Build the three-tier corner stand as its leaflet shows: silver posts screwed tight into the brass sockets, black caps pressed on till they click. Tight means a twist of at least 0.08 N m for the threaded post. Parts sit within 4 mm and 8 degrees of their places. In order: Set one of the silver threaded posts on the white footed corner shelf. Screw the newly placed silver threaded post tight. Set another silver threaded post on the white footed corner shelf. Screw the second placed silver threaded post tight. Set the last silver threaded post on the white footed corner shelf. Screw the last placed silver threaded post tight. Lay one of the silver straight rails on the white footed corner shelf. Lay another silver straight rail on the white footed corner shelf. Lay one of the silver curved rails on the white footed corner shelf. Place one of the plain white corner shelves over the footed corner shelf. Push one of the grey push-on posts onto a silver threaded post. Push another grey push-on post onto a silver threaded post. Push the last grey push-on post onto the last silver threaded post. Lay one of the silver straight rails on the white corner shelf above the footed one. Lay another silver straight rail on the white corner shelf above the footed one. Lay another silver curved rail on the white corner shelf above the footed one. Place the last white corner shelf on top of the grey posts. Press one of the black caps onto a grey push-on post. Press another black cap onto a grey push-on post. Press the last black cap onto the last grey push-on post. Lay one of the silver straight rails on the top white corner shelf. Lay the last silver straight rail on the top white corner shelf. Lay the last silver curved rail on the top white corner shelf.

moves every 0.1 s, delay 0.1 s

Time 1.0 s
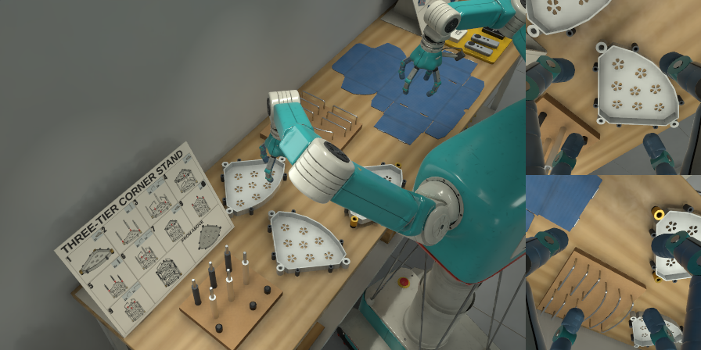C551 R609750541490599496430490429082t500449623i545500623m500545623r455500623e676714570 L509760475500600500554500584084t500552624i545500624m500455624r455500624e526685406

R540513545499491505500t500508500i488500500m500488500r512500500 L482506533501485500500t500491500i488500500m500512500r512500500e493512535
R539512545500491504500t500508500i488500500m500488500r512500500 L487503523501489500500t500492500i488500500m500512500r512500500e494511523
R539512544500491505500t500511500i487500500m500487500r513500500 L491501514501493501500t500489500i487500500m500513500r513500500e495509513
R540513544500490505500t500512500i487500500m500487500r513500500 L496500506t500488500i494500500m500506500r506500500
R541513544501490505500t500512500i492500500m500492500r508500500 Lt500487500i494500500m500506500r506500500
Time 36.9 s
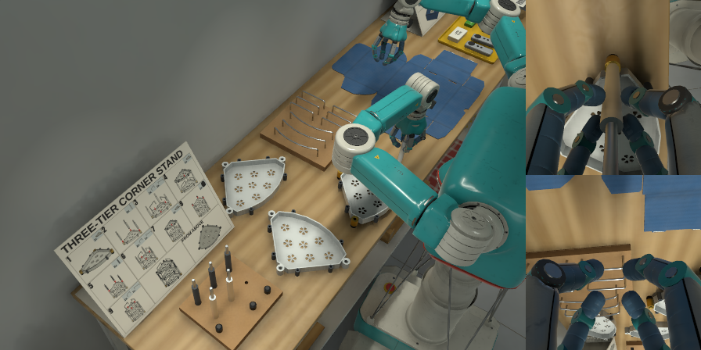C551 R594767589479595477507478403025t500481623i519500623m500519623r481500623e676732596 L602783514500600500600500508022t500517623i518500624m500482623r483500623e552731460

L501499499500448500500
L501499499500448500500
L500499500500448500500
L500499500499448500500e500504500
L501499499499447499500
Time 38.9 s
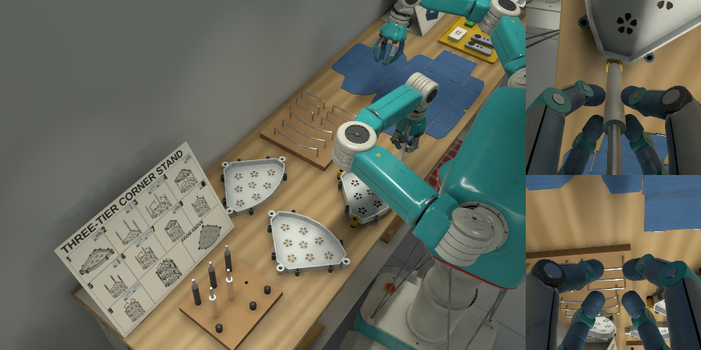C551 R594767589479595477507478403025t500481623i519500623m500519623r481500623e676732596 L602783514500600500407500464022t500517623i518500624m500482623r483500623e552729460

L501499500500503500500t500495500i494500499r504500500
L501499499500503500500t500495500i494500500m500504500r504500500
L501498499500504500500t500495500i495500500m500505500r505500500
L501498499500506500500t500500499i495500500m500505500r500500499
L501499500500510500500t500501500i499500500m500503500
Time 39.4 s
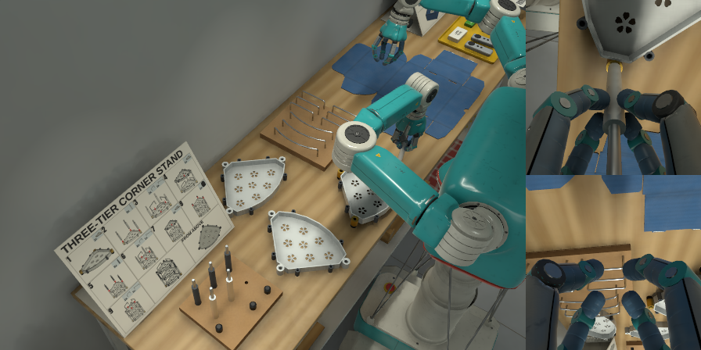C551 R594767589479595477507478403025t500481623i519500623m500519623r481500623e676732596 L602783514500600500405500469014t500513624i513500624m500486623r485500624e552729460

L501499500500526500500t500492496i490500495m500509495r511500495
L500499500501543501500t500485492i482500488m500517489r520500489
L500499499501551501500t500485492i481500488
L501499499501552500500r518500490
L501498500500553500500
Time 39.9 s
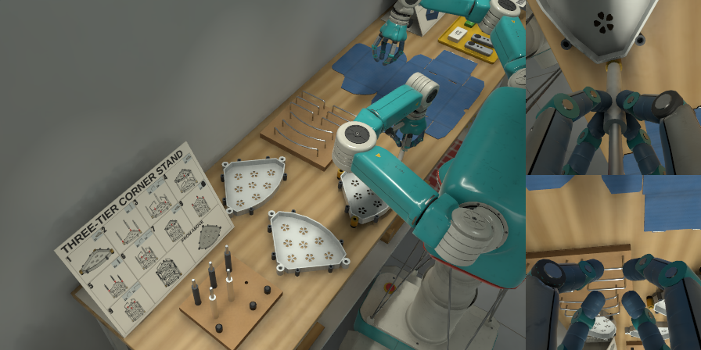C551 R594767589479595477507478403025t500481623i519500623m500519623r481500623e676732596 L602783514500600500403500526011t500512623i511500623m500489623r487500623e552729460

L501498500500553500500
L501498500501552501500
L502498499501553500500i482501489e500505500
L502498499501553500500t500485491i480501487m500518488r520501488
L501499500501553500500t500486492i482501489m500516490r518501490
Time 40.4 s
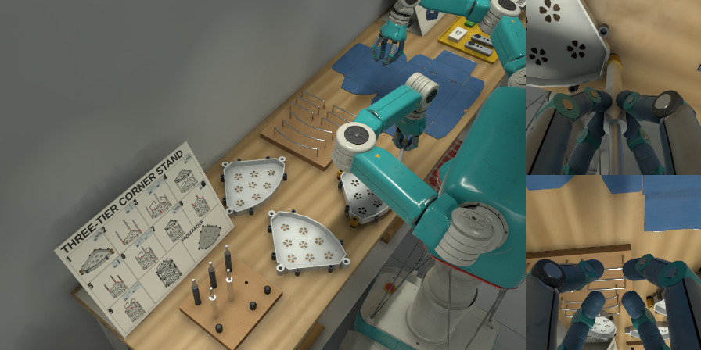C551 R594766589479595477507478403025t500481623i519500623m500519623r481500623e676732596 L602783514500600500469500595011t500512623i511500623m500489623r487500623e552730460

L501498500501552501500i482501489r517501490
L501498500500552501500i481501488m500517489r519501489
L501498500500553501500t500485492i480501488m500518489r520501489
L501498499501552500500i480501488r520501489
L501498499501552500500t500483490i478501485m500520487r522501487
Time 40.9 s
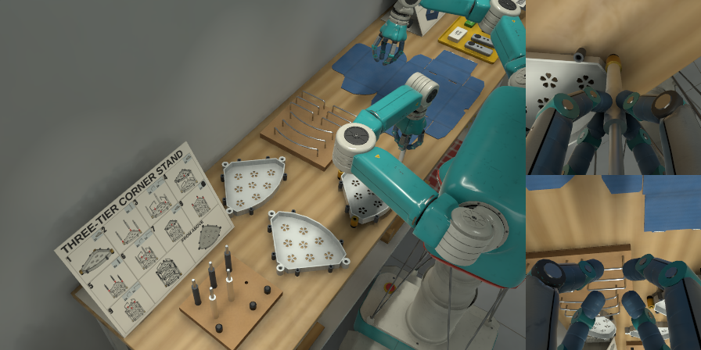C551 R594767589479595477507478403025t500481623i519500623m500519623r481500623e676732596 L602783514500600500563500578010t500512623i511500623m500489622r487500623e553730461

L500498499501552500500i478501485r522501487
L500499500500553501500i478501485r522501487e500504500
L500499499500553501500i478501485r522501487
L500498499501552500500i478501485r522501487
L500498499501553500500t500482489i477501484m500521486r523502486
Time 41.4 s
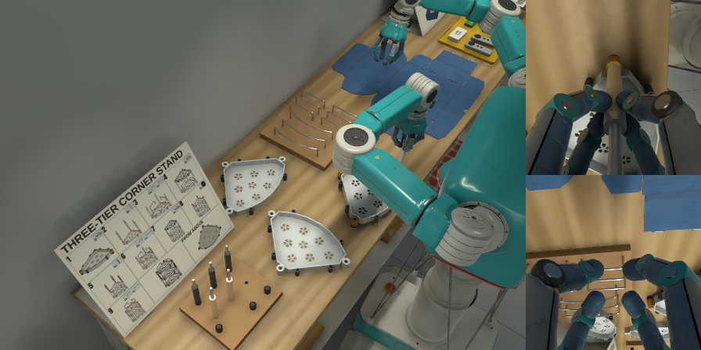C551 R594767589479595477507478403025t500481623i519500623m500519623r481500623e676732596 L602783514500600500600500490010t500512623i511500623m500489622r487500623e552732461

L500499499501553501500i475502483m500522485r524502485
L500499499500552501500i475502483r524502485
L500499499500552501500i475502483r523502485
L500499499501553501500i475502483r523502485
L500499499501552501500i475502483r523502485
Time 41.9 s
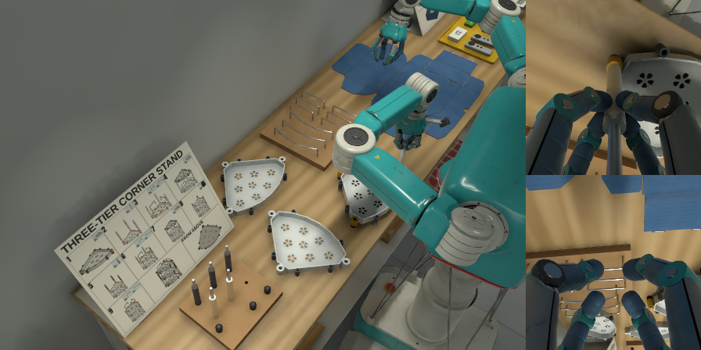C551 R594767589479595477507478403025t500481623i519500623m500519623r481500623e676732596 L602783514500600500546500411010t500512623i511500623m500489622r488500623e552731460

L500498499500553500500i475502483r523502485e499504499
L500498499500553500500i475502483r523502485
L500499499501549501500i475502483r523502485
L500499499501530501500i475502483r523502485
L500499499500510500500i475502483r523502485
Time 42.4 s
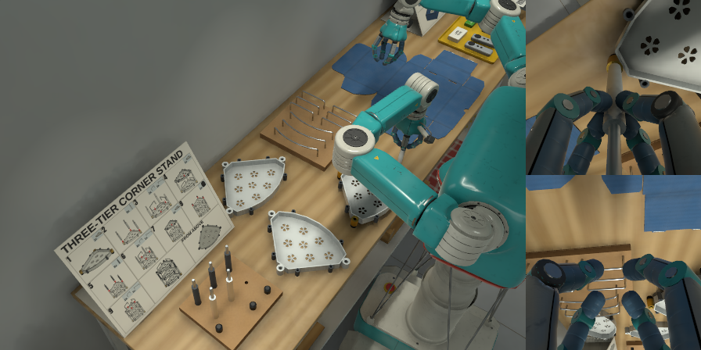C551 R594767589479595477507478403025t500481623i519500623m500519623r481500623e676732596 L602783514500600500453500412010t500512623i511500623m500489622r488500623e552732460

Li475502483r523502485
Li475502483r523502486
Lt500486492i481502488m500518489r518502490
L500498499500498500500t500495498i493501497m500506497r507501497
L500498499500496500500t500501500i501500500m500499500r499500500
L500499499500492500500t500502500i502500500m500498500r498500500
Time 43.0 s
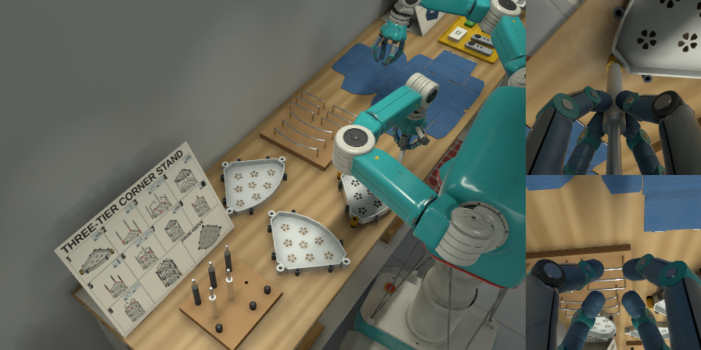C551 R594767589479595477507478403025t500481623i519500623m500519623r481500623e676732596 L602783514500600500446500416011t500512623i511500623m500488623r487500623e552732460

L500499499500486500500t500503500i503500500m500497500r497500500
L500499500500470500500t500503499i502500499
L501499500499455500500t500502500r498500500
L501499500499449499500r499500500
L501499499500449499500
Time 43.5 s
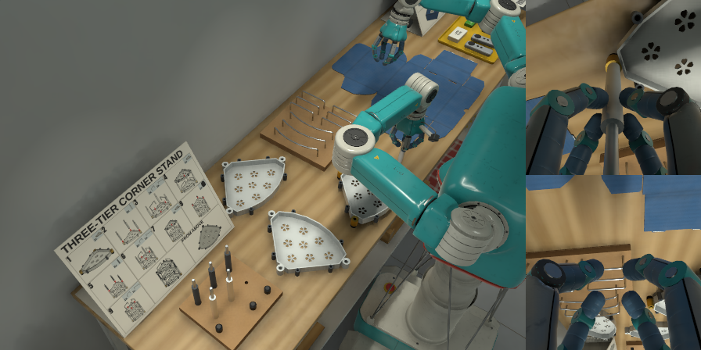C551 R594767589479595477507478403025t500481623i519500623m500519623r481500623e676732596 L602783514500600500488500401018t500516623i515500623m500485623r484500623e552732461

L501498499500448500500t500501500i502500500m500499500
L501498499500447500500
L501499500500447500500m500499500
L500499500499448500500
L500499500499448499500m500499500r499500500
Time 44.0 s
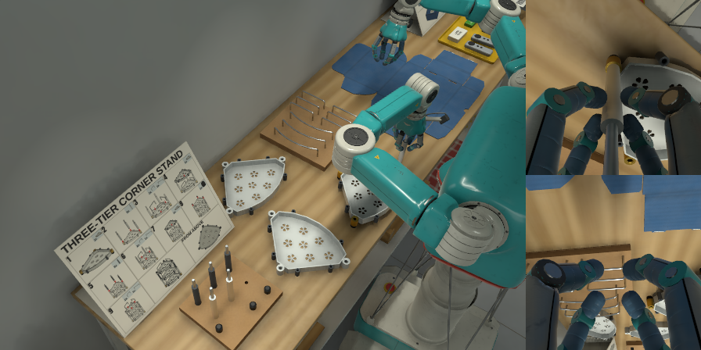C551 R594767589479595477507478403025t500481623i519500623m500519623r481500623e676732596 L602783514500600500576500435020t500517623i516500623m500484623r484500623e552731460

L501499499500448499500
L501499499500448500500e500503500
L500498500500448500500
L501498500500448500500
L501499499499447500500
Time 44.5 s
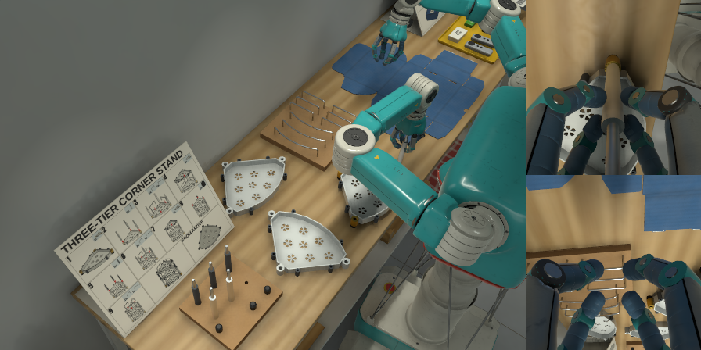C551 R594766589479595477507478403025t500481623i519500623m500519623r481500623e676731596 L602783514500600500596500526021t500517623i517500623m500483623r483500623e552731460

L501499499499448499500
L501499499500448500500
L500499499500447500500
L501499500500447500500
L501498500499448499500
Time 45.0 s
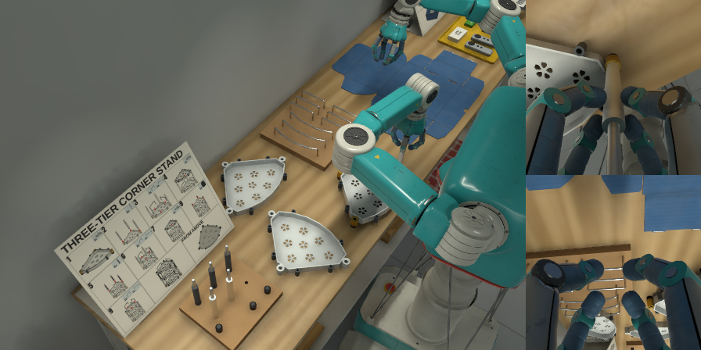C551 R594767589479595477507478403025t500481623i519500623m500519623r481500623e676732596 L602783514500600500531500595021t500517623i517500623m500483623r483500623e552731460

L501498500499448499500
L500499500500448500500
L500499499500448500500
L501498499499448500500
L501498500499448500500
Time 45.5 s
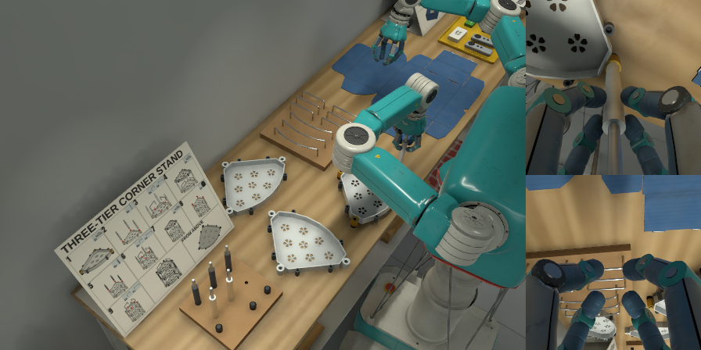C551 R594767589479595477507478403025t500481623i519500623m500519623r481500623e676732596 L602783514500600500438500578021t500517623i517500623m500483623r483500623e552730460

L501499500500448500500
L501499499500448500500
L500499499499447500500
L500499500499451499500
L501499500500469499500
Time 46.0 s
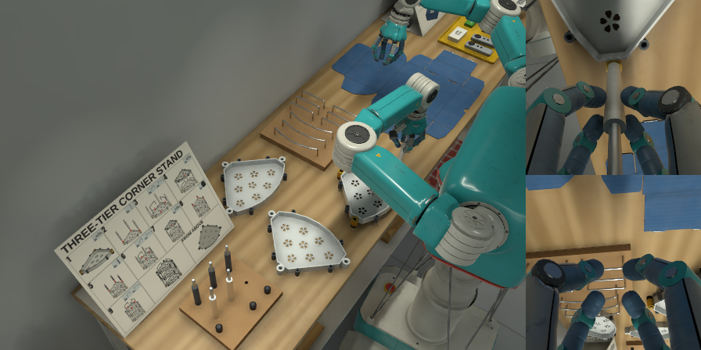C551 R594767589479595477507478403025t500481623i519500623m500519623r481500623e676732596 L602783514500600500400500491021t500517623i517500623m500483623r483500623e552729461

L500499499500489500500
hold
hold
L501498500500501500500t500496500i497500500m500504500r504500500
L501498500500502500500t500495500i496500500r505500500
L501499499500504500500t500495500m500504500
